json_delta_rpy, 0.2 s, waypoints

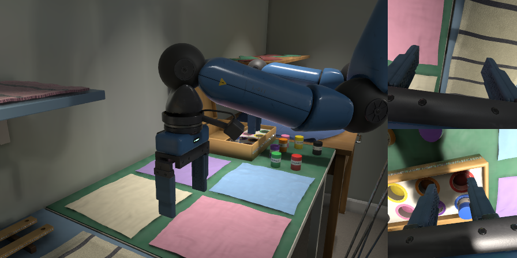R 526 -176 109, 0 0 -100, 0 100 0, 44. L 412 485 166, 0 0 -100, 0 100 0, 94. Base. Camera 146 886 426, 50 -82 -27, -85 -52 -1

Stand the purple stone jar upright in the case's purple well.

{"right": {"position": {"x": -63.0, "y": -14.8, "z": -14.1}, "rotation": {"roll": -0.1, "pitch": 0.1, "yaw": -0.1}}, "left": {"position": {"x": 0.0, "y": 0.1, "z": 0.0}}, "base": {"forward": -0.3, "left": -0.4, "turn_left": 0.0}}
